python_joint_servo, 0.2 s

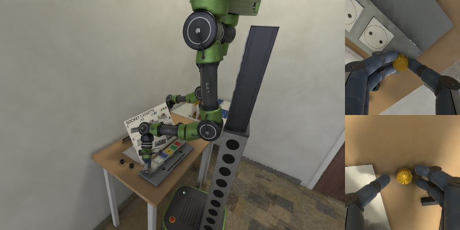R joints 19 4 66 39 -79 71, 440 -279 823, -1 -2 -100, -19 -98 2, 38, tips 0 -28 145, 12 27 146, -12 27 146. L joints 0 -19 96 -32 -95 -61, 290 270 867, 2 -6 -100, -45 89 -6, 15, tips 0 16 145, 12 -16 146, -12 -16 146. Torso joints 834. Base. Camera -80 851 1568, 34 -82 -46, -91 -41 6
right.servo_j([0.339, 0.062, 1.148, 0.680, -1.380, 1.233])
right.gripper.move(0.038)
right.move_thumb(0.000, -0.028, 0.145)
right.move_index(0.012, 0.027, 0.146)
right.move_middle(-0.012, 0.027, 0.146)
left.servo_j([-0.007, -0.335, 1.673, -0.560, -1.654, -1.060])
left.gripper.move(0.015)
left.move_thumb(0.000, 0.016, 0.145)
left.move_index(0.012, -0.016, 0.146)
left.move_middle(-0.012, -0.016, 0.146)
torso.move(0.834)
base.move(0.000, 0.000, 0.000)

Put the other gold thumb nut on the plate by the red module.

right.servo_j([0.340, 0.065, 1.132, 0.682, -1.369, 1.222])
right.gripper.move(0.018)
right.move_thumb(0.000, -0.017, 0.145)
right.move_index(0.012, 0.017, 0.146)
right.move_middle(-0.012, 0.017, 0.146)
left.servo_j([-0.007, -0.336, 1.674, -0.560, -1.653, -1.060])
left.gripper.move(0.000)
left.move_thumb(0.000, 0.003, 0.140)
left.move_index(0.012, -0.006, 0.142)
left.move_middle(-0.012, -0.004, 0.141)
